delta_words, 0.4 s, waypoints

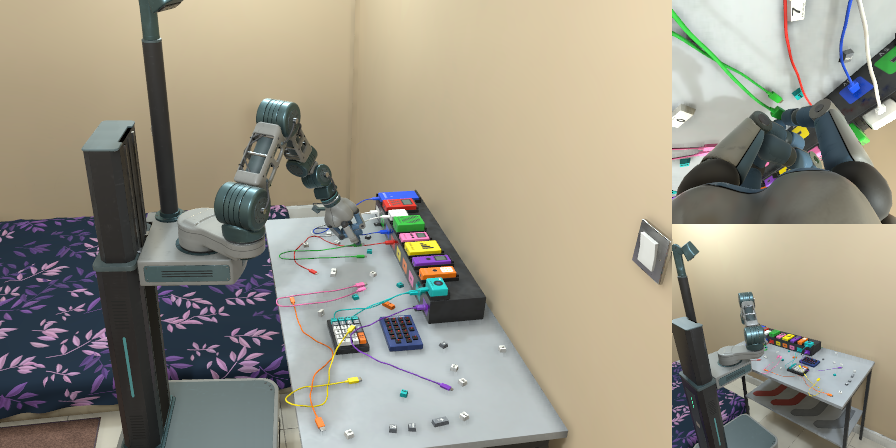R 86 1051 1913, 50 86 6, 86 -50 9, 0, tips 0 21 128, 9 0 152, 0 -19 95, -9 0 152. Base. Camera 1115, 1 46 89, 100 -2 0

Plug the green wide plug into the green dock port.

R right 11 up 1 near 5 cw 1 tipleft 1t500506494i483500488m500495503r516500489 B500500500
